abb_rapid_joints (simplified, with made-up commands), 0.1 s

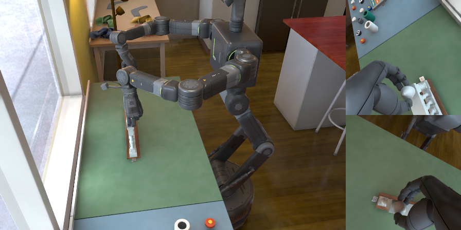R joints 87 31 -85 68 98 -101 -125, 531 -215 1032, 36 -11 -93, -89 27 -37, 23, tips 16 29 124, 24 67 125, 6 66 124, -9 40 59, -21 40 54. L joints 89 35 -89 79 80 -102 141, 535 229 1031, 5 -37 -93, 15 -92 37, 23, tips 14 -28 124, 24 -67 125, 6 -65 125, -10 -40 59, -21 -40 54. Torso joints 377. Base. Camera 513 1375 1893, -12 -80 -59, -99 15 0
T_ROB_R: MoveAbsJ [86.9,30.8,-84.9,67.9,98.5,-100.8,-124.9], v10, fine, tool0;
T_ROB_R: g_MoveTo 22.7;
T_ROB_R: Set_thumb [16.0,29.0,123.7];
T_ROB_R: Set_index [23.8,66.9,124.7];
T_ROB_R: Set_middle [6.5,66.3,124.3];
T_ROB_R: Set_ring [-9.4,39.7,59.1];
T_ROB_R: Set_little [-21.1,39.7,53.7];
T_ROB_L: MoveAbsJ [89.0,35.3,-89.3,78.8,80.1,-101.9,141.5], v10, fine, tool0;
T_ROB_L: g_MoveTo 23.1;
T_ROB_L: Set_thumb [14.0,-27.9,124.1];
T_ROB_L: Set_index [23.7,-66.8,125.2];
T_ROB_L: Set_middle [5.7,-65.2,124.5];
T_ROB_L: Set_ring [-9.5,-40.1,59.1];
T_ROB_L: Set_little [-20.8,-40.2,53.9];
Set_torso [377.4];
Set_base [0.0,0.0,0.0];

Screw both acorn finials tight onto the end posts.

T_ROB_R: MoveAbsJ [86.6,30.8,-84.6,67.5,98.8,-100.0,-120.8], v20, fine, tool0;
T_ROB_R: g_MoveTo 8.0;
T_ROB_R: Set_thumb [15.0,33.0,122.7];
T_ROB_R: Set_index [23.7,65.7,124.2];
T_ROB_R: Set_middle [6.5,64.0,123.6];
T_ROB_R: Set_ring [-10.4,40.7,58.1];
T_ROB_R: Set_little [-20.8,39.8,53.1];
T_ROB_L: MoveAbsJ [89.1,35.6,-89.6,79.1,79.3,-101.1,137.0], v20, fine, tool0;
T_ROB_L: g_MoveTo 8.4;
T_ROB_L: Set_thumb [16.0,-34.9,122.1];
T_ROB_L: Set_index [22.9,-62.5,124.2];
T_ROB_L: Set_middle [5.9,-64.7,124.3];
T_ROB_L: Set_ring [-9.5,-41.1,57.8];
T_ROB_L: Set_little [-21.1,-40.8,52.6];
Set_base [0.0,-0.1,0.0];
